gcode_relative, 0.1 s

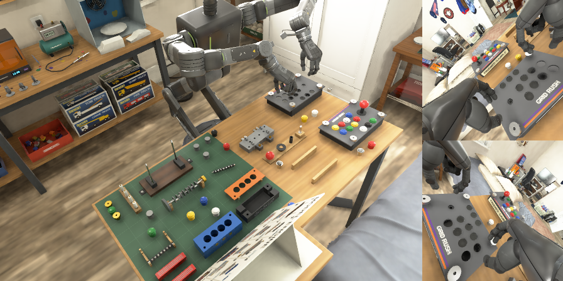R 492 23 909, -1 0 -100, 87 50 -1, 33, tips 15 23 125, 24 71 125, 7 71 125, -10 40 66, -22 39 60. L 464 218 908, 0 0 -100, -98 20 0, 32, tips 16 -23 124, 24 -70 125, 6 -71 125, -10 -40 66, -22 -39 60. Base. Camera 1192 -866 1735, -59 40 -70, 63 77 -10

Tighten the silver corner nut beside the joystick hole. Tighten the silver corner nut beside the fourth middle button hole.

T1 G91 G1 X3.5 Y0.1 Z0.4 A-0.1 B-0.2 C4.0 S33.4
T2 G91 G1 X-3.2 Y0.2 Z0.4 A0.2 B-0.1 C4.2 S32.2
